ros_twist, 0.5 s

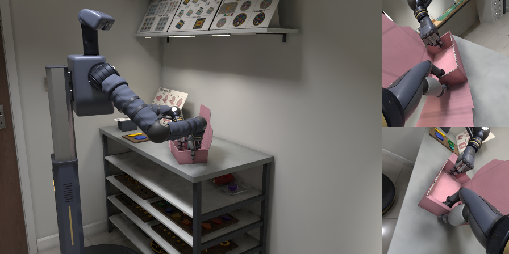R 492 -163 891, 2 2 -100, 21 98 2, 7, tips 15 33 125, 24 54 126, 6 55 126, -10 40 62, -21 39 59. L 518 59 879, -5 -17 -98, -4 99 -16, 0, tips 13 -41 124, 25 -52 126, 8 -54 126, -10 -43 56, -22 -41 50. Base. Camera -214 -1735 1457, 40 89 -23, 91 -41 0

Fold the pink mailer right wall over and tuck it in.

right_twist: {linear: {x: -0.001, y: -0.003, z: -0.023}, angular: {x: 0.00, y: 0.00, z: 0.00}}
right_gripper: {position: 0.000}
right_thumb: {thumb_x: 0.003, thumb_y: 0.027, thumb_z: -0.012}
right_index: {index_x: -0.004, index_y: -0.014, index_z: -0.006}
right_middle: {middle_x: -0.002, middle_y: -0.014, middle_z: -0.007}
right_ring: {ring_x: 0.000, ring_y: 0.005, ring_z: -0.015}
right_little: {little_x: 0.002, little_y: 0.002, little_z: -0.009}
left_twist: {linear: {x: 0.001, y: -0.001, z: 0.000}, angular: {x: 0.00, y: 0.00, z: 0.00}}
left_gripper: {position: 0.000}
left_thumb: {thumb_x: 0.000, thumb_y: 0.000, thumb_z: 0.000}
left_index: {index_x: 0.000, index_y: 0.000, index_z: 0.000}
left_middle: {middle_x: 0.000, middle_y: 0.000, middle_z: 0.000}
left_ring: {ring_x: 0.000, ring_y: 0.000, ring_z: 0.000}
left_little: {little_x: 0.000, little_y: 0.000, little_z: 0.000}
cmd_vel: {linear: {x: 0.000, y: 0.000}, angular: {z: 0.000}}
